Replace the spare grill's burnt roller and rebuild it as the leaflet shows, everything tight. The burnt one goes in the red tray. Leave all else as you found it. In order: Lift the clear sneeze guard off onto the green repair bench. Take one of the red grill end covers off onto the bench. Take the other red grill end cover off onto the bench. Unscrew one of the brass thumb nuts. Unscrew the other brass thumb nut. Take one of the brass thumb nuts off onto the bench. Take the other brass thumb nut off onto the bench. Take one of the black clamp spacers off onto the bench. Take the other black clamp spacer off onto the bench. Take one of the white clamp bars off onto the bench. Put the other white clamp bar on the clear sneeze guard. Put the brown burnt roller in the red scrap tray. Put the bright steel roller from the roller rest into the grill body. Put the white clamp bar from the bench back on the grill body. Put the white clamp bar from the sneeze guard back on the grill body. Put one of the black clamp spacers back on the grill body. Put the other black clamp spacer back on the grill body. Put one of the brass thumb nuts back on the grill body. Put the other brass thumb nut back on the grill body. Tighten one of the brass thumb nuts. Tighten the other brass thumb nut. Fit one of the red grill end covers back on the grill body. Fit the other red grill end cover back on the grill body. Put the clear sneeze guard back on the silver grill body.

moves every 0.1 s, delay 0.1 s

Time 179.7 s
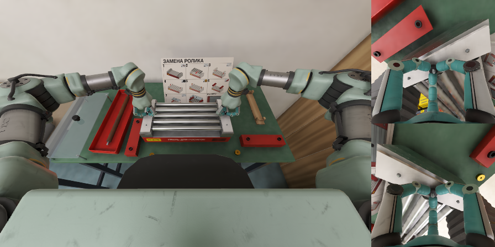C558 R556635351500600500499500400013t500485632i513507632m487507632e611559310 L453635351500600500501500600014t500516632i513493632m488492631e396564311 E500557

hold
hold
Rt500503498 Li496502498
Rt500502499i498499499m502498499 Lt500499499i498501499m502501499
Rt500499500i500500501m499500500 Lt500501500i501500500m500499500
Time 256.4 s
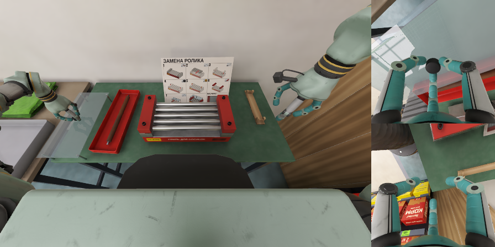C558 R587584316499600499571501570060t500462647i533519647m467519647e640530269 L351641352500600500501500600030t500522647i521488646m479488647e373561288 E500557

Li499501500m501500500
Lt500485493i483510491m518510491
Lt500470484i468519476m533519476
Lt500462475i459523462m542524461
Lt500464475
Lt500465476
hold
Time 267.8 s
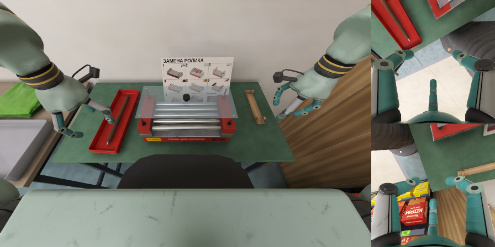C558 R587584316499600499571501570060t500462647i533519647m467519647e640530269 L432581305500600500600500500088t500552646i545474647m455474646e368530277 E500557

hold
hold
hold
hold
hold
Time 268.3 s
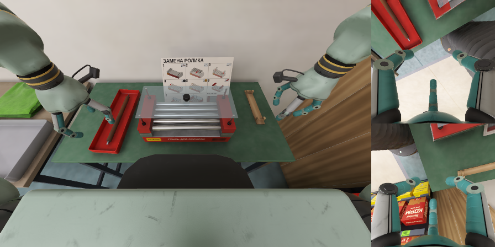C558 R587584316499600500571501570060t500462647i533519647m467519647e640530269 L432581305500600500600500500088t500552646i545474647m455474646e368530277 E500557

hold
hold
hold
hold
hold
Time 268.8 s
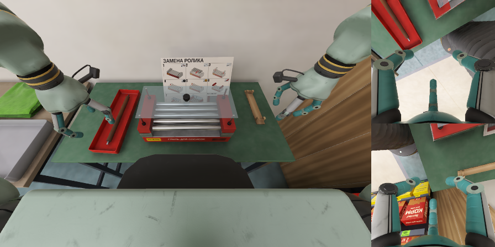C558 R587584316499600499571501570060t500462647i533519647m467519647e640530269 L432581305500600500600500500088t500552646i545474647m455474646e368530277 E500557

done
